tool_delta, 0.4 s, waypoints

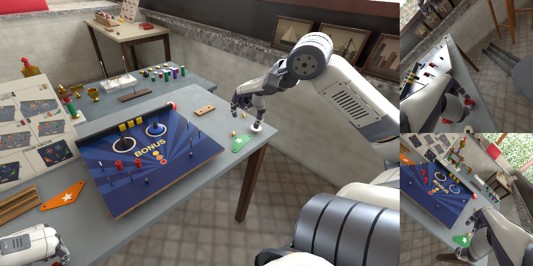R 129 329 452, 0 100 0, -71 0 71, 38, tips 15 11 125, 15 83 126, 6 43 74, -10 40 66, -22 39 60. L -318 507 142, 0 100 0, -77 0 -64, 4, tips 15 -32 124, 16 -58 125, 7 -45 63, -10 -43 56, -22 -42 51. Base. Head -39 40. Camera 1336, 0 65 76, 100 0 0

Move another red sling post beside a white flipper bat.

R500500500500500500501t500500500i500500500m500500500r500500499l500500500 L499501505500500500496t502487496i502512496m500500500r500500500l500500500
